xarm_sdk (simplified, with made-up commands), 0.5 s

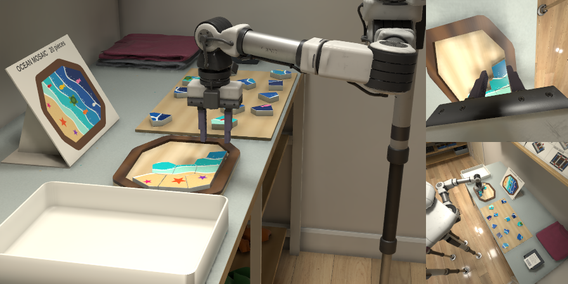R 679 115 68, 0 0 -100, -92 39 0, 42. Base. Camera 939 1526 626, -16 -91 -37, -98 18 -2
arm.set_servo_cartesian([679.1, 115.1, 67.8, -179.8, 0.2, -112.7])
arm.set_gripper_position(322)
base.move(0.0, 0.0, 0.0)

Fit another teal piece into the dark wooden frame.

arm.set_servo_cartesian([671.1, -16.4, 69.5, -179.8, 0.3, -95.8])
arm.set_gripper_position(507)
base.move(0.0, 0.1, 0.0)
